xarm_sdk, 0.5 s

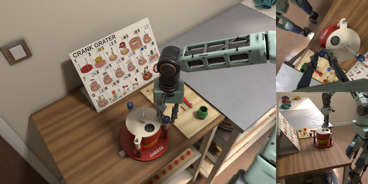R 390 -72 164, -1 -1 -100, 66 75 -1, 33. Base. Camera 48 268 889, 54 -35 -77, -59 -81 -5
arm.set_servo_cartesian([389.6, -71.9, 163.5, -179.3, -0.2, 138.7])
arm.set_gripper_position(201)
base.move(0.0, 0.0, 0.0)

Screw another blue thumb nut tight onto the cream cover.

arm.set_servo_cartesian([389.2, -71.9, 163.2, -179.6, 0.2, 88.2])
arm.set_gripper_position(109)
base.move(0.0, -0.1, 0.0)
